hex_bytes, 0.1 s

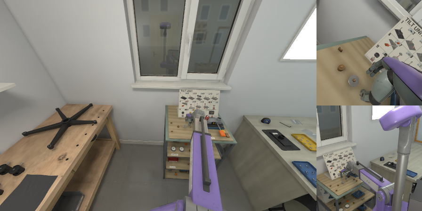R 284 729 720, 1 100 0, -12 0 99, 44, tips 15 18 122, 24 77 123, 6 78 123, -8 32 78, -18 32 70. Base. Camera 798, 0 59 81, 100 0 0

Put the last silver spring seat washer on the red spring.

8537FB82F800800800850800800800800800800800800800800800800800800800800800800
